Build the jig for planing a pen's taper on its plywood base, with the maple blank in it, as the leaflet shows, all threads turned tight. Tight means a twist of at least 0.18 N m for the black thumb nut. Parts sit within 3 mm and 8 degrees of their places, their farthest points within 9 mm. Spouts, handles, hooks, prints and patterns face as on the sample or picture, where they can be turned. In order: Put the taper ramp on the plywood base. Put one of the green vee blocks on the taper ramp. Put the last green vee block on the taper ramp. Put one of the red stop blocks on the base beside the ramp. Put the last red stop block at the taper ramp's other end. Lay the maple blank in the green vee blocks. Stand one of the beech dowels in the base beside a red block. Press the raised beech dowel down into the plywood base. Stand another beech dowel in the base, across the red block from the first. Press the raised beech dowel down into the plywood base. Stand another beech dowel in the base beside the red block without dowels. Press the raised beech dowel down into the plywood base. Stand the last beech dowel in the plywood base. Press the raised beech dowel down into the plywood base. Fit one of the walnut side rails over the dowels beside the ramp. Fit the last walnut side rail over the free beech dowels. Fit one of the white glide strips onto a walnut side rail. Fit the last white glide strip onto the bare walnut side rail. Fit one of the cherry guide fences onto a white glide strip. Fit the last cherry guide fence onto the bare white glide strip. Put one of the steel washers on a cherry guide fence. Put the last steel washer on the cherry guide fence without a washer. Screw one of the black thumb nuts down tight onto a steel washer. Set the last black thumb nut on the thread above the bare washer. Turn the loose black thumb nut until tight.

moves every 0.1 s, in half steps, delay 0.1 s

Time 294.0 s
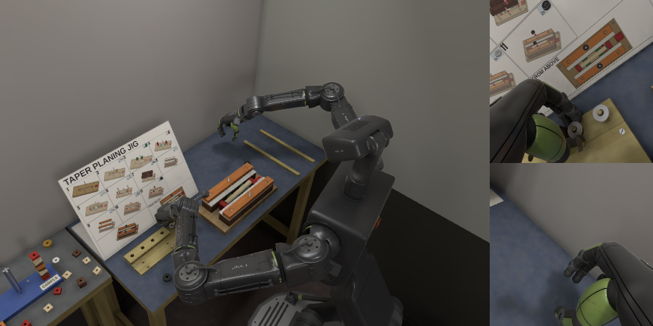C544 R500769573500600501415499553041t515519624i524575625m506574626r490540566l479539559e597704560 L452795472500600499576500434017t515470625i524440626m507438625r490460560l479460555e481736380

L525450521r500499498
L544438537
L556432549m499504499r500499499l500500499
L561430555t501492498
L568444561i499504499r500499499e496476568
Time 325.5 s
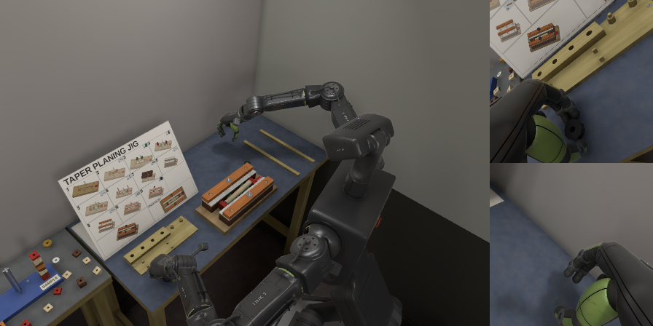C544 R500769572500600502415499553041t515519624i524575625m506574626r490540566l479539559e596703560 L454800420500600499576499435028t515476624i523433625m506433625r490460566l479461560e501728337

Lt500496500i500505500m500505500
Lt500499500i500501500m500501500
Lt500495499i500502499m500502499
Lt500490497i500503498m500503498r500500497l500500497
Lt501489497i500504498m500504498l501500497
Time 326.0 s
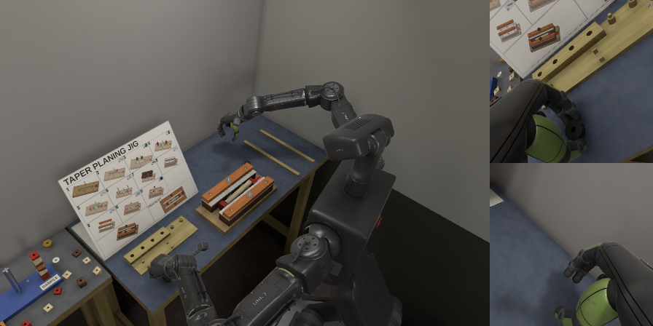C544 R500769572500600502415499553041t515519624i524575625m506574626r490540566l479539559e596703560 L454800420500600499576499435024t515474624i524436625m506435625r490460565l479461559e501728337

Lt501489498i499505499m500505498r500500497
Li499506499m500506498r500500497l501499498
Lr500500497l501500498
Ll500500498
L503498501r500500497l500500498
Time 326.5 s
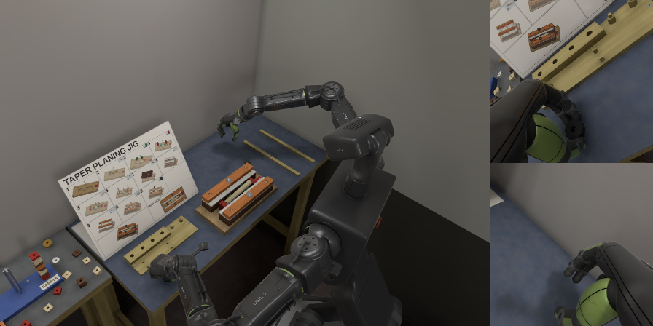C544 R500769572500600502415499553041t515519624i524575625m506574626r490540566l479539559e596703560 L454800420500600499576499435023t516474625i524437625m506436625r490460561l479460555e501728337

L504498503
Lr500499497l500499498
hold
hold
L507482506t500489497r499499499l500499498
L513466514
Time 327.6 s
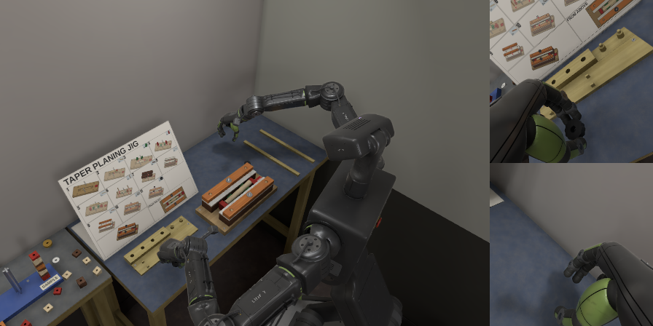C544 R500769572500600502415499553041t515519624i524575625m506574626r490540566l479539559e596703560 L464785431500600500577500436023t515473624i524437625m506436625r490457556l478458551e497726342

L555440561500498500500e463494548
L559448565e458496561
L562460571500498500500e454498577
L565476573e455502587
L565490573500498500500e460506598
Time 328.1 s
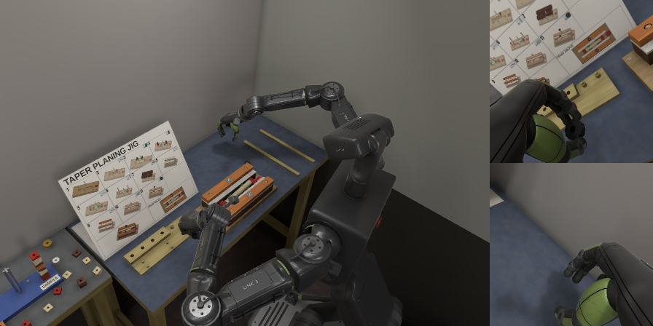C544 R500769572500600502415499553041t515519624i524575625m506574626r490540566l479539559e596703560 L479772450500600500578500437023t515473624i524437625m506436625r490457556l478458551e485725360

L568496574e466504611
L569498576500498500500
L566498575
L566496575500498500500
L567498573
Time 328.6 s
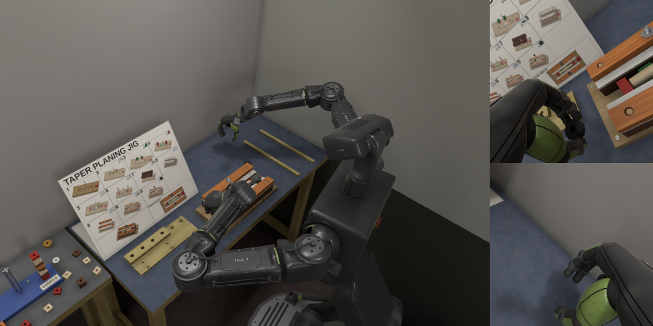C544 R500769573500600501415499553041t515519624i524575625m506574626r490540566l479539559e597704560 L495771469500600500579500439023t515473624i524437625m506436625r490457556l478458551e479726385

L568498574502498499500
L566498575502496499500e523500615
L565498573e528494608
L563498568500498500500
L557502562
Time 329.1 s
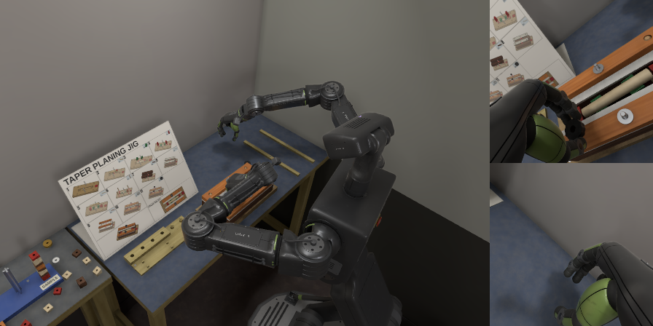C544 R500769573500600502415499553041t515519624i524575625m506574626r490540566l479539559e597703560 L513771491500600500581500441023t515473624i524437625m506436625r490457556l478458551e483727417

L543502544
L525508526
L511506508
hold
L501498497t502489498
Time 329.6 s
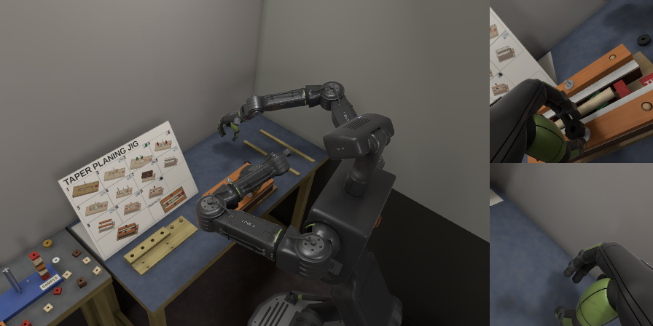C544 R500769573500600501415499553041t515519624i524575625m506574626r490540566l479539559e596703560 L523773502500600500581500441023t515473624i524437625m506436625r490457556l478458551e490729432

hold
hold
L500500496503498501500
L500504491504498503500
L500506491
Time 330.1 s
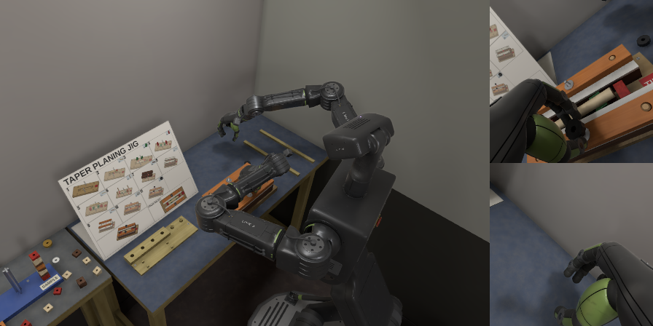C544 R500769573500600501415499553041t515519624i524575625m506574626r490540566l479539559e597703560 L523773502500600501581501442023t517473625i524437625m506436625r490457556l478458551e490729432

L500508496t500489497
L499508498
L501506497
L501506497
L501506497
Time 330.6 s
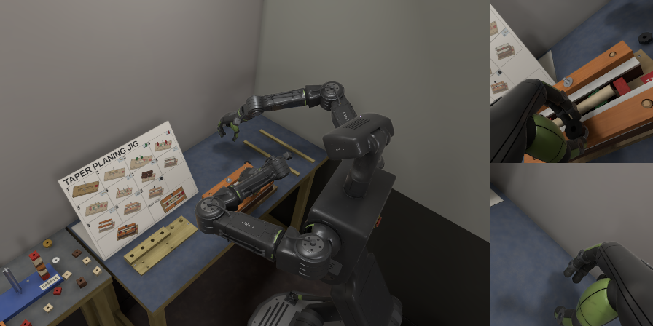C544 R500769573500600501415499553041t515519624i524575625m506574626r490540566l479539559e597703560 L523776501499600501581502442022t516473624i524437625m506436625r490457556l478458551e490731431

L501506497
L502506499
L501498497
hold
hold
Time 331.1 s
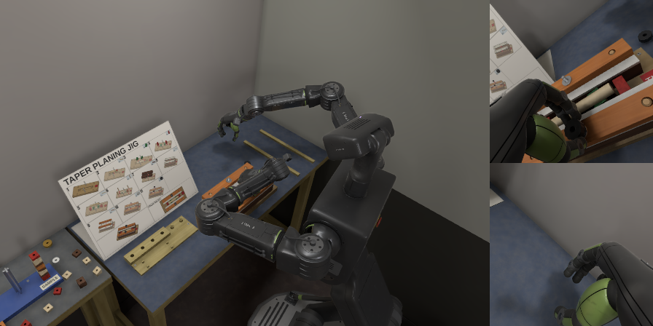C544 R500769573500600501415499553041t515519624i524575625m506574626r490540566l479539559e597703560 L523777501499600501581502442022t516473624i524437625m506436625r490457556l478458551e490731431

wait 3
Lt500491498i499505499m500504499
L502498499t500496499i500502499m500502499
Lt500501500i500499500m500499500
Lt500503500i500497500m500497500
Lt500503500i500496500m500497500
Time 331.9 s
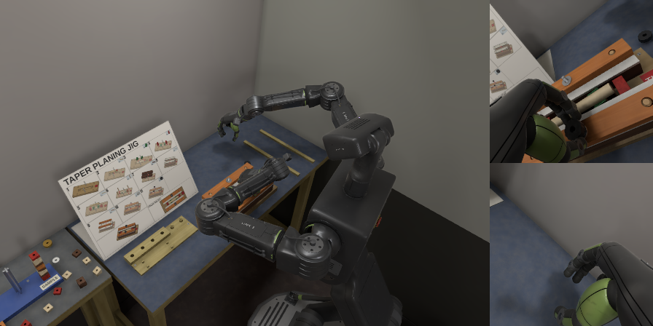C544 R500769573500600501415499553041t515519624i524575625m506574626r490540566l479539559e597703560 L523777501499600501581502442025t515475624i524436625m506435625r490457556l478458551e490731431

hold
Lt501500500i500497500m500498500r500500501l500500501
L508500489t500499500i500498500r500502504l500501504
L518504483497500499500r500501503l501503504
L522504494r500502506l501502505
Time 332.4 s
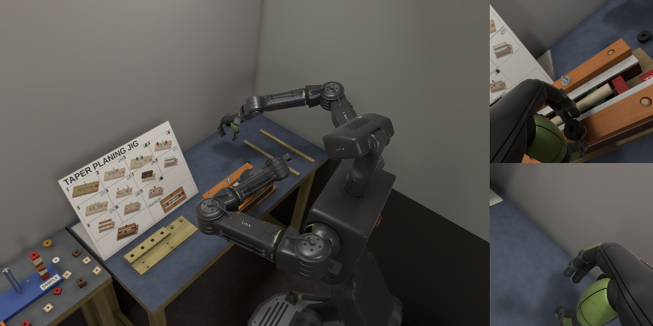C544 R500769573500600501415499553041t515519624i524575625m506574626r490540566l479539559e597703560 L524777501499600501581502442031t516476624i524432625m506431626r490458557l478459552e490732431

L526502512l501501504
L534502517m500506499r500501504
L541502512m500508498e519492531
L504502518m500509498e504470514
L445498530m500507498e488472488
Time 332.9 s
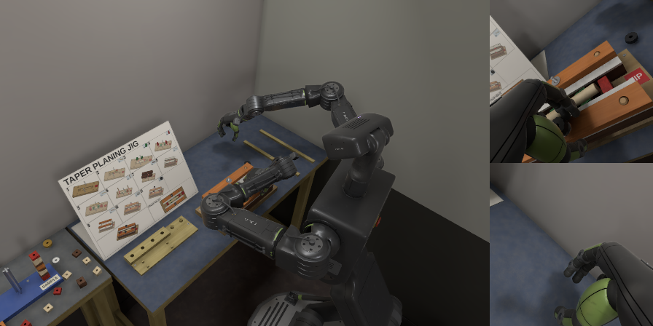C544 R500770573500600501415499553041t515519624i524575625m506574626r490540566l479539559e597703560 L531778504499600500581501442032t516476624i524431625m506428626r490460564l479461558e494731438

L434496509m500501500r500500501l500500501e476486467
L461498469m500498501r500500502e476496463
L475498456m500497501l500500501e473498457
L462498460t493498500
L482500451t492492499
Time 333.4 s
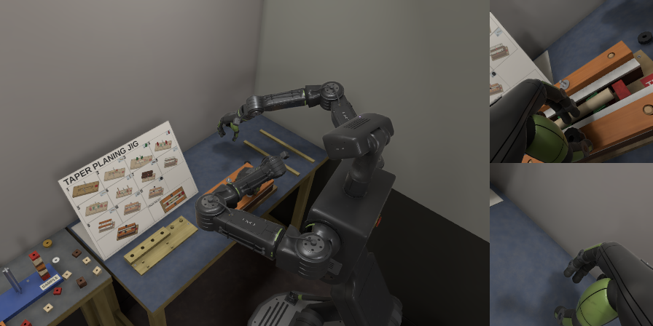C544 R500770573500600501415499553041t515519624i524575625m506574626r490540566l479539559e596703560 L521778503500600500581500441036t522482625i524431625m506432625r490460565l479461559e489727430

L526500437t494488498
L543500460t499495499
L525498506t501500500l500500501
L516496530
L525496535
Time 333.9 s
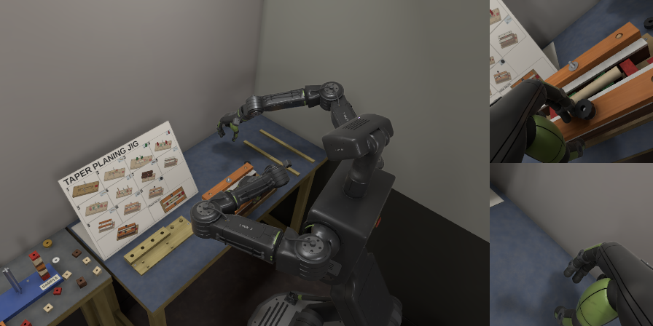C544 R500769573500600501415499553041t515519624i524575625m506574626r490540566l479539559e596703560 L522778494499600500582501443030t514474624i523429626m506431625r490460566l479461559e488729427

L530498532i501506499e518494534
L531498528i500509499
L536498521i499507499m500505499
L539498513i500502500m500508498
L502498519i500499500m500510497
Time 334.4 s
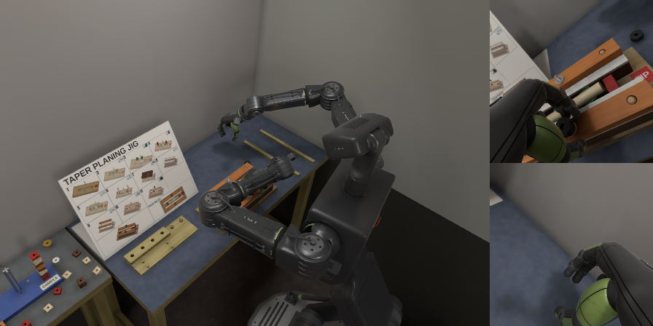C544 R500770573500600501415499553041t515519624i524575625m506574626r490540566l479539559e597703560 L528778503499600500581501442033t515475624i524433625m507424627r490460566l478461560e493728436

L446498532i500498500m500508498
L436498510i500498500m500501500
L466498470m500498501
L477498456m500497501e474492459
L461498459
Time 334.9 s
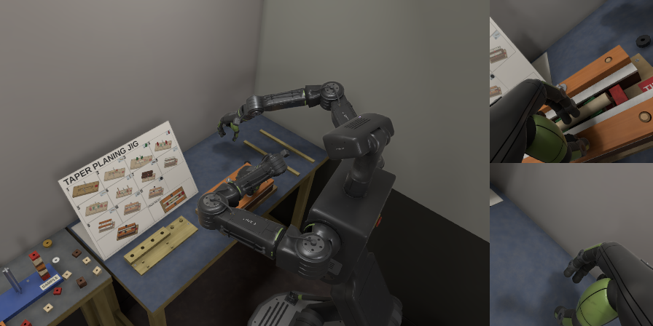C544 R500770573500600501415499553041t515519624i524575625m506574626r490540566l479539559e597703560 L521778504500600500581500442033t521479625i524431625m506432625r490460566l478461560e489728431

L482498451t492492499
L528500436t494487498
L543500460t499495499
L523498507t501500500
L517498532
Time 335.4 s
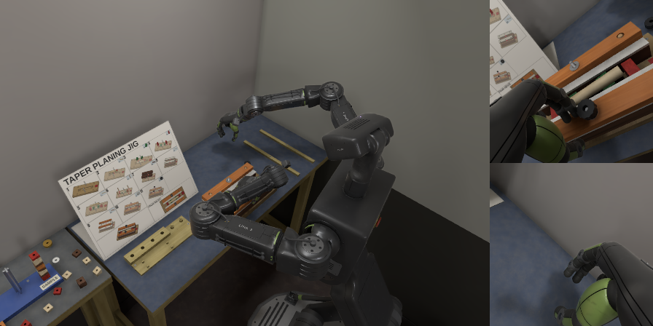C544 R499770572500600501415499553041t515519624i524575625m506574626r490540566l479539559e596703560 L522778493499600501581501442028t513474624i524430625m507431625r490460566l478461560e487728426

L525498535t502502501
L531498530i501506499
L530498526i500509499
L536498521i500507499m500505499e519496531
L540498515i500501500m500508498
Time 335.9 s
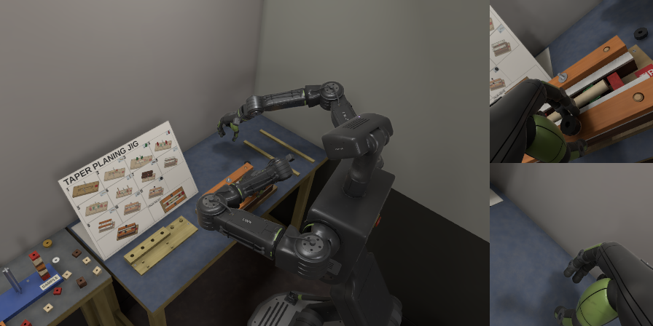C544 R500770573500600501415499553041t515519624i524575625m506574626r490540566l479539559e597703560 L527778502499600500582501442033t515476625i524432625m507424627r490460566l478461560e493728436

L502500519m499509498
L445500530i500498501m499507498
L436498510m500501500
L466496470m500498500
L477496456
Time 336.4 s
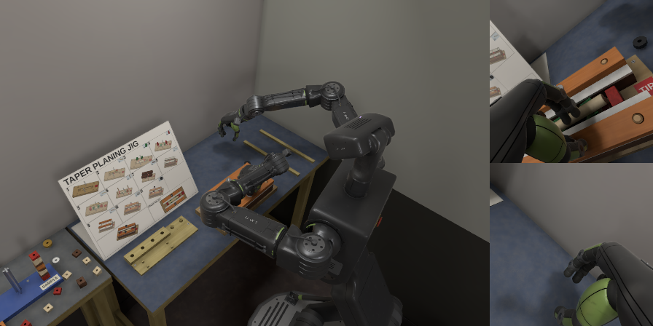C544 R500770573500600501415499553041t515519624i524575625m506574626r490540566l479539559e596703560 L522778506500600500581500442030t519477625i524431626m506433625r490460566l478461560e491728433

L462498460t493498499e475492456
L482498451t491492498
L528498436t494487498
L543500460t499495499
L525498506t501500500
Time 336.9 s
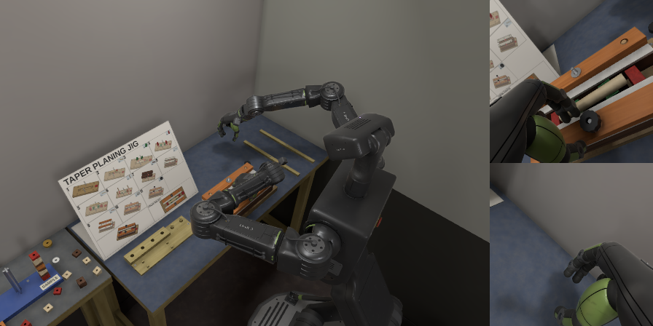C544 R500769573500600502415499553041t515519624i524575625m506574626r490540566l479539559e596703560 L520778494500600501581501442030t513476624i524431626m506431625r490460566l478461560e487728425

L519498531t502501500i500501499
L527498534t502501501
L530498530i500506498
L528498527i499509498e520494533
L536498521i499507499
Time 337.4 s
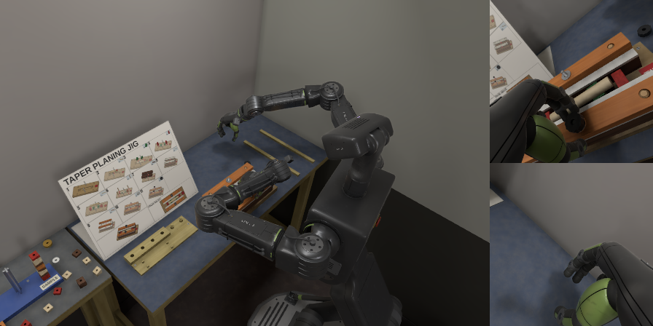C544 R500770573500600501415499553041t515519624i524575625m506574626r490540566l479539559e597703560 L525778500499600500582501443034t515475624i524427626m506427626r490460566l478461560e490729432

L542500514i500502500m501508499
L504500518i500499501m500509499
L446498532i500498501m500508499
L436496510m500501500
L466498470m500498500
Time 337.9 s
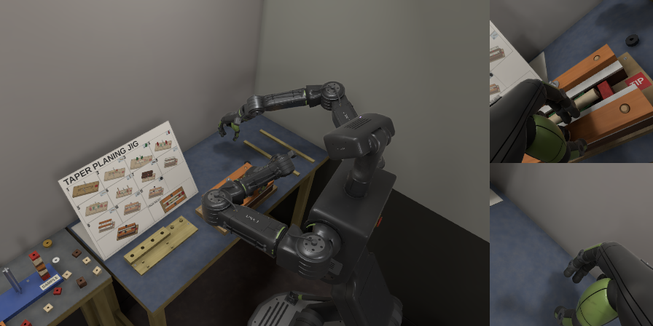C544 R500769573500600501415499553041t515519624i524575625m506574626r490540566l479539559e596703560 L523778508499600500582501442028t515475625i524431625m506433625r490460566l478461560e492728435

L491498462
Lt493499499
Lt492496499
Lt492494498
Lt494492498
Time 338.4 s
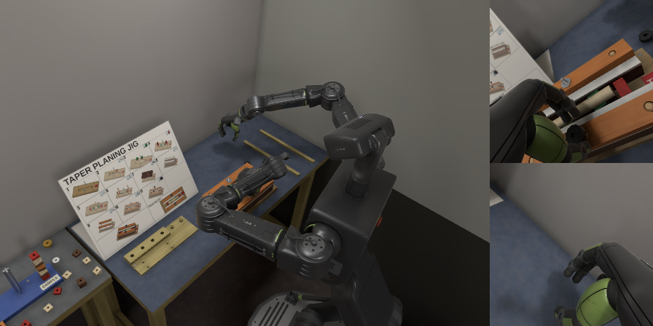C544 R500769573500600501415499553041t515519624i524575625m506574626r490540566l479539559e596703560 L521778503500600500581501442036t517481625i523431626m506431625r490460566l478461560e490729431

Lt495491498
L482498489t497489498e491490486
L459498477t498488498
L479498459t499486498
L533498438t502488498
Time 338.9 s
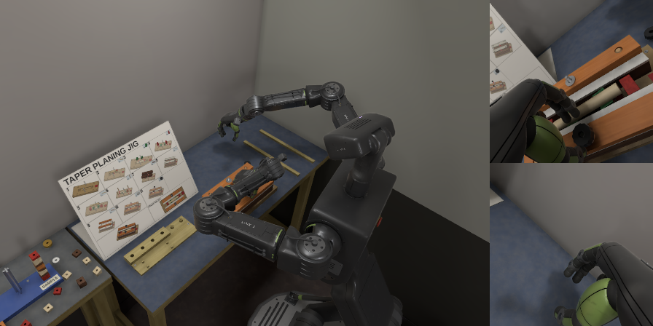C544 R500769573500600501415499553041t515519624i524575625m506574626r490540566l479539559e596703560 L516778499499600500582501442029t511475624i523431626m506431625r490460566l478461560e487727425

L547498458t503501501
L527496505t503505502
L516498530t503506502
L521498532
L527498529i501505499
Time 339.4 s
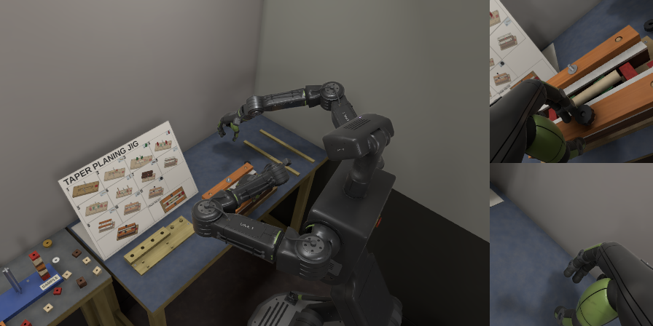C544 R500769573500600501415499553041t515519624i524575625m506574626r490540566l479539559e597703560 L523778497499600500582501443031t515474625i523426626m506431625r490460566l478461560e489729430

L529498529t500501500i501507499e516496530
L534498522i500507499
L542500514i500502500m500506499
L505500520i500499500m500508498
L448498531i500498500m500509498
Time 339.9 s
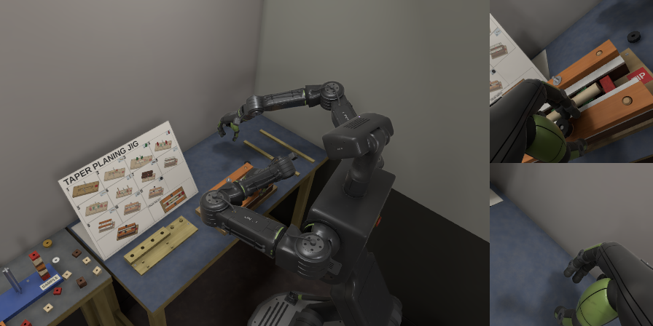C544 R500769573500600501415499553041t515519624i524575625m506574626r490540566l479539559e597703560 L530778504499600500581501442030t515475625i524433625m506428626r490460566l478461560e494729438

L436496510m500502500
L463498469m500499500e476496463
L474498455e473494457
L460500457t491500499m500498500e474494453
L481500445t489498499
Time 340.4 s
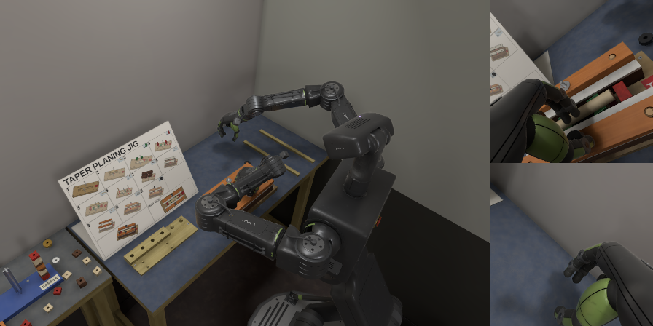C544 R501770573500600501415499553041t515519624i524575625m506574626r490540566l479539559e597703560 L520778503500600501581500441035t530481625i524431625m506432625r490460566l478461560e488727428

L521500426t483492499
L534500454t485490498
L522500505t496497500
L517498532t500499500
L522498534t503501501
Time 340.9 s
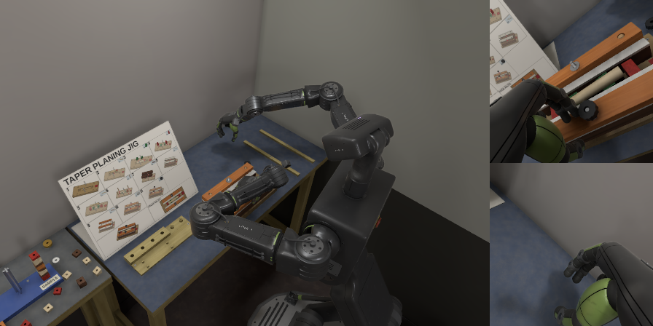C544 R499769572500600502415499553041t515519624i524575625m506574626r490540566l479539559e596703560 L522778494499600500582501443028t512475624i523432625m506431625r490460566l478461560e488729428

L520498533
L506500526
L494500511
hold
L497498495
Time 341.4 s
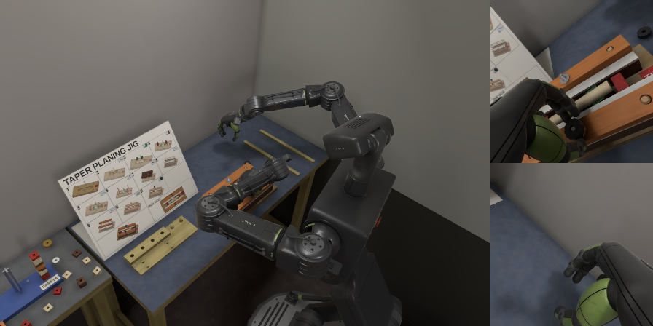C544 R501770573500600501415499553041t515519624i524575625m506574626r490540566l479539559e597703560 L523778501499600500581501442030t515476624i524430625m506431625r490460566l478461560e490729431

hold
hold
hold
hold
L500498496
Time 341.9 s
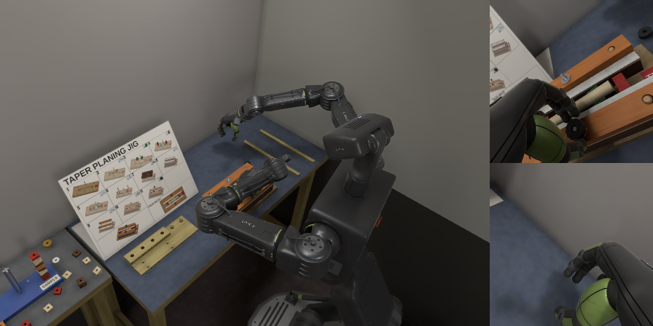C544 R500769573500600501415499553041t515519624i524575625m506574626r490540566l479539559e597703560 L523778501499600500581501442031t515476625i524431625m506431625r490460566l478461560e490729431

hold
hold
hold
Lt500494500i500505500m500504500
hold
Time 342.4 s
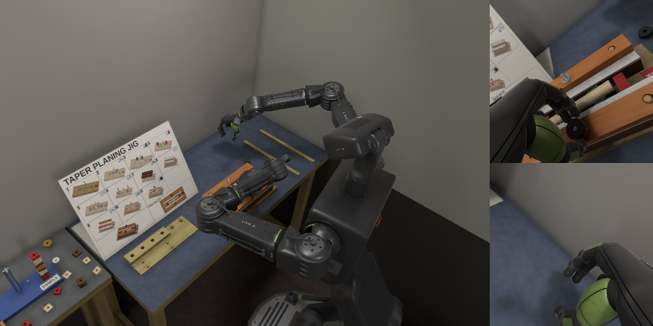C544 R500769573500600501415499553041t515519624i524575625m506574626r490540566l479539559e597703560 L523778501499600500581501442029t515475625i524431625m506431625r490460566l478461560e490729431

Lt500499500i500505500m500505500
Li500505500m500505500
Li500501500m500505500
Lt501485496i499505498m500504498l501500499
Lt503469489i498512495m499509495r500500497l501500497
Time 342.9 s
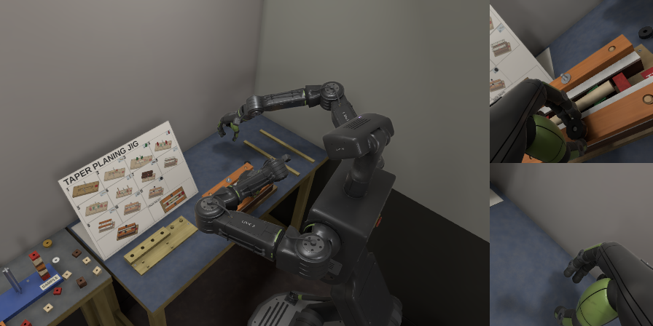C544 R500770573500600501415499553041t515519624i524575625m506574626r490540566l479539559e596703560 L522778501499600500581501442024t515475625i524436626m506437625r490460566l479461560e490729431

Lt505457480i497519492m499516491
Lt505458480i497520492r500500497
Lt505460481m500517492r500500497l501500497
Lt504460481
Lr500500497
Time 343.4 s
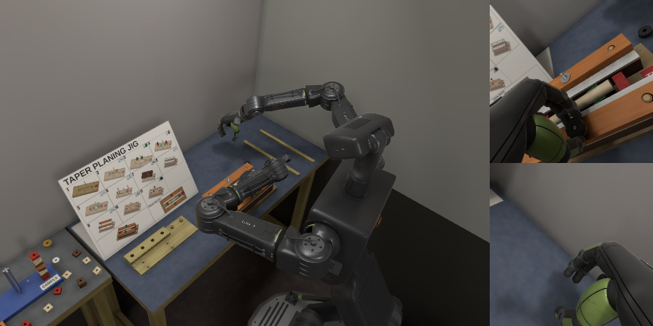C544 R500769573500600501415499553041t515519624i524575625m506574626r490540566l479539559e597703560 L523778500499600500581501442020t516471624i525436625m507437624r490460562l479461556e490729431

Lr500500497l500500498
L500496500500506500500
L499496498500518500500e491490486
L499496498502530499500r500499498l500499498
L502498499502546499500
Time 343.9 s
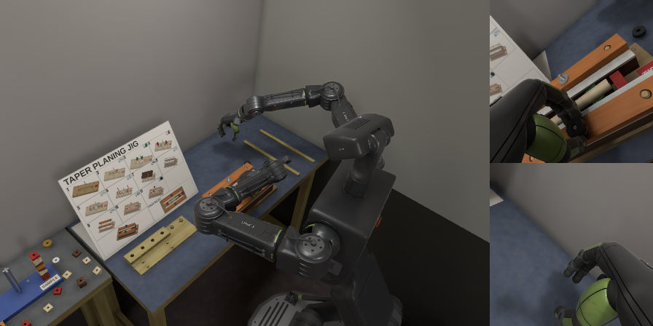C544 R500770573500600501415499553041t515519624i524575625m506574626r490540566l479539559e596703560 L522778500499600500576500435021t517472624i525436625m507437624r491460559l479461553e489728429

L502498499502558499500
L504496500500562500500i496521492m498514493r499499499l500499499e477488451
L504496500500556500500
L506496499502542499500
L504496500502528499500t499460481i496523491r500498499l500499500
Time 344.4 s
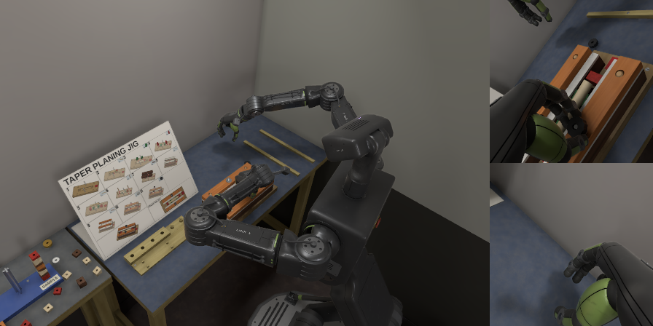C544 R500770573500600501415499553041t515519624i524575625m506574626r490540566l479539559e597704560 L522779500500600500537500407019t520471624i525435625m505440623r490459557l478459551e483726418

L504496500502522499500
L504496500502520499500t497461481
L504496500500522500500e498492490
L504496500500522500500t495462481
L504496500502520499500
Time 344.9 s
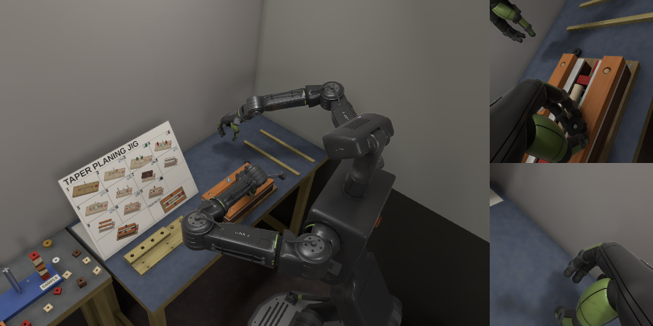C544 R500769573500600502415499553041t515519624i524575625m506574626r490540566l479539559e597702560 L522779500500600500515500401018t521470624i526435625m504440623r490457556l478458551e482725413

L504496498502520499500
L501498497500496500500t493462481
hold
hold
L502498499t493462481
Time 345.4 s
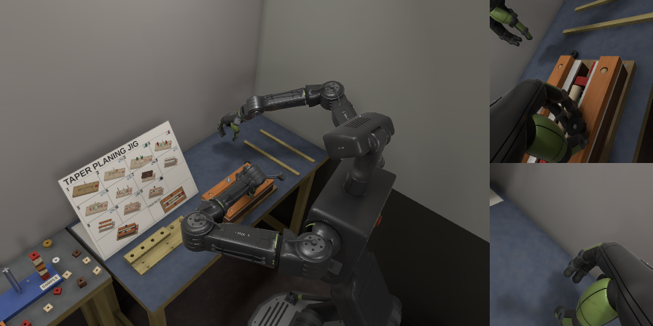C544 R500769573500600501415499553041t515519624i524575625m506574626r490540566l479539559e597703560 L522779500500600500515500401018t520470624i526435625m504439624r490457556l478458551e482725413

hold
Lt494472489i496516495m501510496
Lt498492498i499505499m501503499
Lt500501500i500499500m500499500
Lt500503500i501497500m500497500
Lt499505500i500495500m500494500
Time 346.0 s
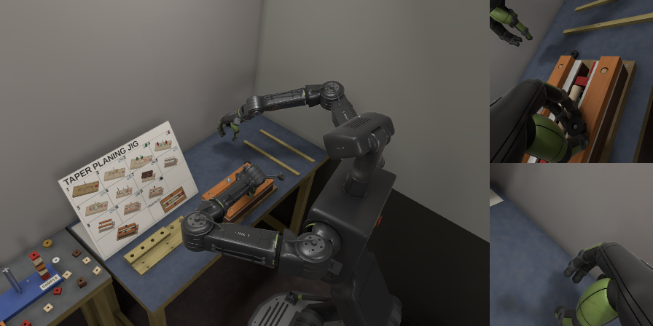C544 R500769573500600501415499553041t515519624i524575625m506574626r490540566l479539559e596703560 L522779500500600500514500401022t521472624i526434626m504438624r490457556l478458551e482725413

Lt496508500i499492500m501489501r500501502l500500503
R501496497 Lt495507500i498495500m502490501r500502506l501502505
Lt496504500m502495501r500502504l501503505
Lt497500500r500503504l501502504
Lr500502503l500500503
